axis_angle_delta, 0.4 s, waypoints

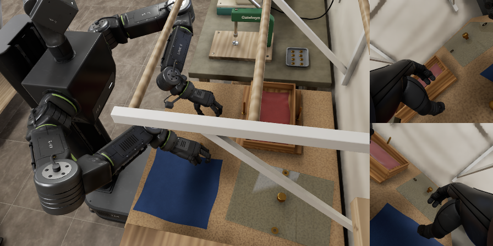R 505 -163 131, 25 0 -97, 97 -4 25, 45, tips 13 10 104, 20 68 105, 6 69 105, -8 34 55, -18 33 50. L 510 21 129, 24 -1 -97, -97 4 -24, 45, tips 12 -11 104, 20 -68 106, 5 -69 105, -8 -34 55, -18 -33 50. Base. Camera 665 -599 937, -23 56 -79, 97 23 -12

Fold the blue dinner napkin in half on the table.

right position: -6.9 -13.7 -4.3; rotation: 0.01 0.99 -0.12 13.7; gripper: 4.5; index: 0.1 -0.1 0.1; ring: 0.0 0.0 0.0; little: 0.0 0.0 -0.1
left position: -6.4 -13.4 -4.1; rotation: 0.06 0.99 -0.12 13.3; middle: 0.0 0.0 0.0; ring: 0.0 0.0 -0.1; little: 0.0 0.0 0.0
base: 0.0 0.0 0.0
